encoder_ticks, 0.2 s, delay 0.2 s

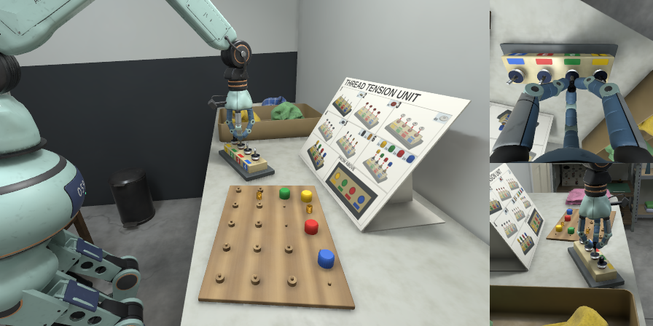R joints -3 41 86 0 44 -57, 550 31 860, 0 0 -100, 50 87 0, 10, tips 0 -12 146, 12 7 146, -11 6 146. Torso joints 272. Camera 237 -686 1118, 37 83 -43, 90 -43 -5
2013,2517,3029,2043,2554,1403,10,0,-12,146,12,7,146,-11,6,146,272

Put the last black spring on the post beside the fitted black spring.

2012,2534,3029,2042,2537,1404,0,0,-8,144,7,4,143,-7,3,144,272
